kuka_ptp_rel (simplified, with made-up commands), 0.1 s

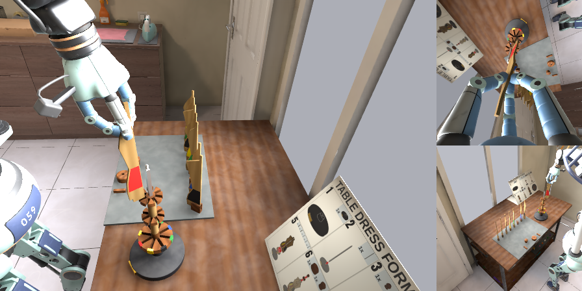R joints 21 -2 103 14 64 -151, 421 -104 436, 22 11 -97, -57 82 -4, 1, tips 0 -10 147, 5 4 145, -6 4 145. Torso joints 305. Base. Camera 554 -508 717, 8 79 -61, 100 -4 7

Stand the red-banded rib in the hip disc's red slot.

PTP_REL {A1 -0.02, A2 0.10, A3 0.61, A4 0.08, A5 -0.69, A6 -0.18}
GRIP(11.3)
